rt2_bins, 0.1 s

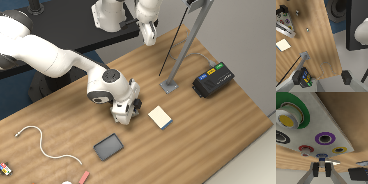R 607 241 45, 31 33 -89, -74 67 0, 13. L 370 362 290, 0 -1 -100, -99 17 -1, 80. Camera 989 -99 1262, -34 29 -90, 43 89 13

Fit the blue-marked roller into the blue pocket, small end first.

0 128 128 126 128 128 128 228 128 128 128 128 128 128 0
